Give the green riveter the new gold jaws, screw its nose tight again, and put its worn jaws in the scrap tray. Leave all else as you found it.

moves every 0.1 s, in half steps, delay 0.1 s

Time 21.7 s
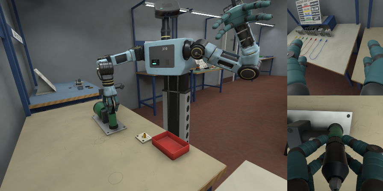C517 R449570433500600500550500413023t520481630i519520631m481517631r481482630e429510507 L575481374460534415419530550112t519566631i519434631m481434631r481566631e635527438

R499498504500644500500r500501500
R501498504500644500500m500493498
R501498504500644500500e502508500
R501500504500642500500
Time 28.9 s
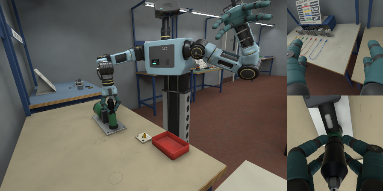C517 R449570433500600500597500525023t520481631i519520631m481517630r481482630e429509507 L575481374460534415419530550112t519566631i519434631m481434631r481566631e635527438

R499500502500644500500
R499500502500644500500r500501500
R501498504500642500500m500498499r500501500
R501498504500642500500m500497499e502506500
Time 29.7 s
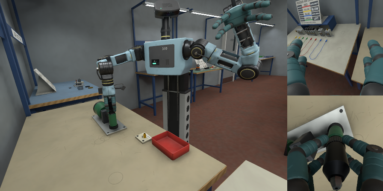C517 R449570433500600500509500400022t520481631i519520631m481518630r481483630e430511507 L575481374460534415419530550112t519566631i519434631m481434631r481566631e635527438

R501500504500644500500
R501498504500642500500m500497500
R501498504500642502500m500497500
R500498502500642502500e504510499
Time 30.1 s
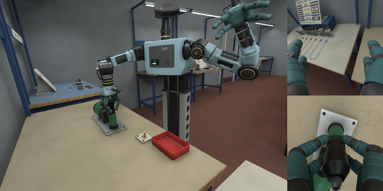C517 R449570433500600500438501422022t520481631i519520631m481516630r481483630e430513508 L575481374460534415419530550112t519566631i519434631m481434631r481566631e635527438

R500500502500644502500m500497499
R499500502500644500500
R501500504498644500500e501510504
R500498502498644500500m500500499
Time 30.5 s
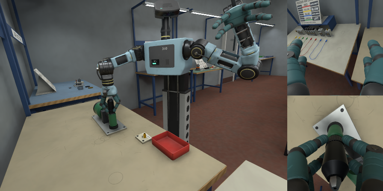C517 R449570433500600501400500508022t520481631i519520631m481514629r481483630e431515507 L575481374460534415419530550112t519566631i519434631m481434631r481566631e635527438

R500498502500634502500m500501500
R500500502500594500500
R499500504500548500500m500501501
Rt500499500m500504501r500497501
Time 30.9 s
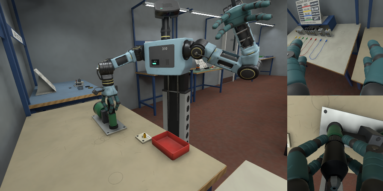C517 R449570433500600501427500569023t520481631i519520631m481515629r481483630e431517508 L575481374460534415419530550112t519566631i519434631m481434631r481566631e635527438

hold
R500500502
R500500502500500500500t499504501i500496501m500498501r500504501
Rr500504500
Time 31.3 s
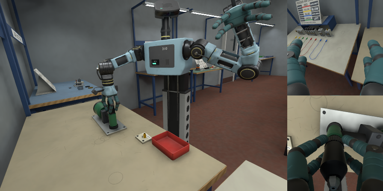C517 R449570433500600500432500573023t520480631i519520631m481518630r481480631e431517508 L575481374460534415419530550112t519566631i519434631m481434631r481566631e635527438

R500498502500498500500t499505500i500496500m500497501r500505500
Rt500500499i500495500m500496500r500505500
R499500504500496500500i500499499m500495500r500505500
R499500504500494500500t500504499i500496499m500497499r500503499
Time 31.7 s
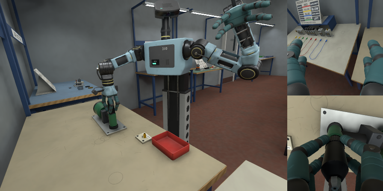C517 R449570433500600500432500573018t519482631i519516632m481515631r481485631e431517508 L575481374460534415419530550112t519566631i519434631m481434631r481566631e635527438

R499500504500488500500t500509497i500490496m500492496r500509496
R500498502500472500500t500512497i500486495m500488495r500514494
R501498504500450500500t500511496i500485494m500488495r500514494
R499498504498416500500t499509497i500487495m500489496r500512495e496486499
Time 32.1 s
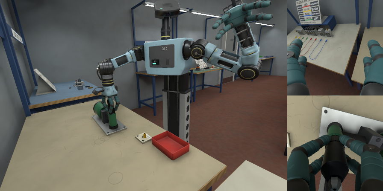C517 R449570433500600501424500565013t519485631i519515631m481513630r481487631e431517508 L575481374460534415419530550112t519566631i519434631m481434631r481566631e635527438

R499498504498386500500
R499496504500366500500t499510497i500484494m500488495r500513494
R499496504500358500500t499511496i500482493m500486494r500515493
R501498504500356498500t499512495i500481491m500484492r500517492
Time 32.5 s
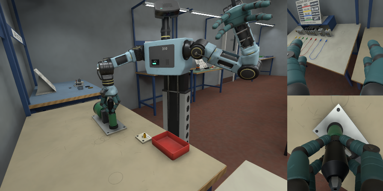C517 R449570433500600500401500514013t519485631i519515631m481512630r481487630e430515508 L575481374460534415419530550112t519566631i519434631m481434631r481566631e635527438

R501498504500356498500e497484497
R501498504500356500500
R501496504500356500500m500484493r500515493
R501496504500356500500
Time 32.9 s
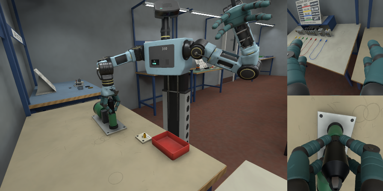C517 R449570433500600500426500433013t519486630i519515631m481512630r481489630e430513508 L575481374460534415419530550112t519566631i519434631m481434631r481566631e635527438

R501496504502356500500
R501496504502356500500e499484496
R503496503500356500500
R503496505500356500500
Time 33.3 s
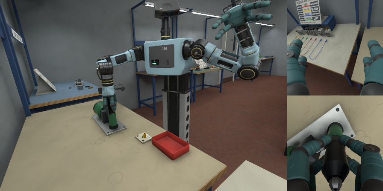C517 R449570433500600500503500400013t519486630i519515631m481512630r481489630e430512507 L575481374460534415419530550112t519566631i519434631m481434631r481566631e635527438

R503496505500356500500
R503496505500356500500
R501496506500356500500e500492498
R502496508500356500500
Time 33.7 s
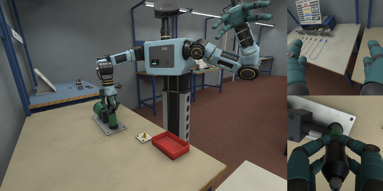C517 R449570433500600500579500438012t519486630i519515631m481512630r481488630e429510507 L575481374460534415419530550112t519566631i519434631m481434631r481566631e635527438

R502496508500356500500
R502496508500356500500e501488494
R502496508500356500500
R500496508500356500500
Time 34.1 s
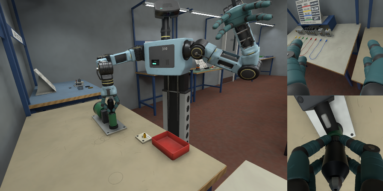C517 R449570433500600500595500531012t519486630i519515631m481512630r481488630e429509507 L575481374460534415419530550112t519566631i519434631m481434631r481566631e635527438

R500496508500356500500
R499498506500356500500
R499498506500364500500e501490496
R497496507500404500500
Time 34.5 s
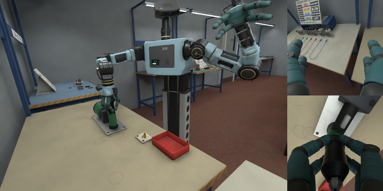C517 R449570433501600500538500593013t519486630i519514630m481512630r481488630e429508507 L575481374460534415419530550112t519566631i519434631m481434631r481566631e635527438

hold
hold
hold
Ri501482492m501486493r501517492
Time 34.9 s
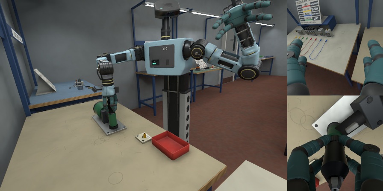C517 R449570433500600501507499600013t519485630i519514630m481511630r481488630e429507507 L575481374460534415419529550112t519566631i519434631m481434631r481566631e635527438

R499498504500500500500
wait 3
R499498504500504500500t499510496i501484493m501488494r501514493
R497498507500506500500t500504499i500493498m500495498r500506498
R497496507500508500500t500499500i500501500m500501500r500499500
